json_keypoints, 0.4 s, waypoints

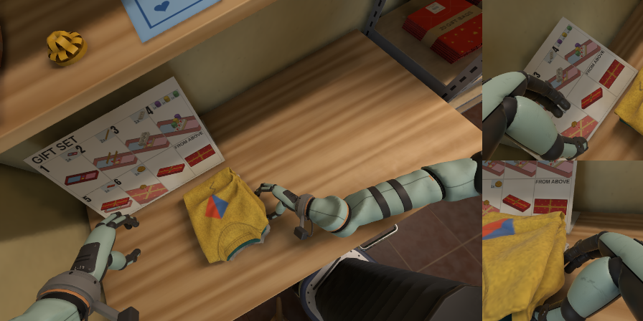R 523 10 38, 34 67 -66, 92 -37 10, 54, tips 12 6 104, 17 73 105, 3 73 106. L 613 229 278, 11 -6 -99, -85 51 -13, 37, tips 13 -15 104, 18 -64 105, 4 -64 105. Base. Camera 422 45 655, 36 -14 -92, -70 -69 -17
{"right": {"points": [481.9, -70.0, 117.4, 488.6, 24.0, 34.4, 556.9, -3.5, 41.7], "thumb": [12.1, 6.1, 104.2], "index": [17.4, 72.9, 105.3], "middle": [3.4, 72.5, 105.7]}, "left": {"points": [599.8, 236.8, 397.0, 589.4, 243.4, 274.3, 637.5, 214.7, 281.7], "thumb": [12.7, -14.7, 104.1], "index": [17.8, -64.0, 105.0], "middle": [3.6, -63.6, 104.9]}, "base": [0.0, 0.0, 0.000]}

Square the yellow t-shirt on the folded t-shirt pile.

{"right": {"points": [484.6, -64.5, 122.5, 489.9, 28.9, 38.7, 558.5, 2.2, 45.9], "thumb": [13.1, 6.1, 105.2], "index": [17.3, 73.1, 105.3], "middle": [3.4, 72.3, 105.6]}, "left": {"points": [601.0, 236.0, 396.6, 589.5, 243.3, 274.0, 637.6, 214.5, 280.8], "thumb": [12.5, -14.8, 104.1], "index": [17.7, -64.8, 105.0], "middle": [3.4, -64.9, 104.7]}}
